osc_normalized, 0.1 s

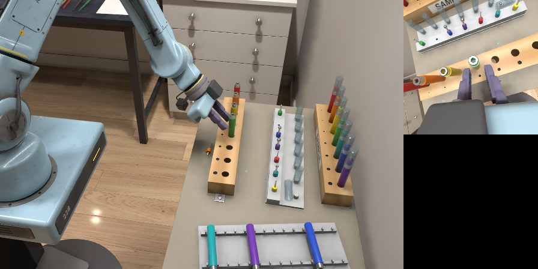R 497 229 85, 70 -12 -70, -17 -98 0, 24. Camera 546 -500 684, -11 74 -67, 99 15 1

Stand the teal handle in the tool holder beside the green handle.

[-0.053, -0.029, 0.063, 0.037, 0.034, -0.034, 0.35]
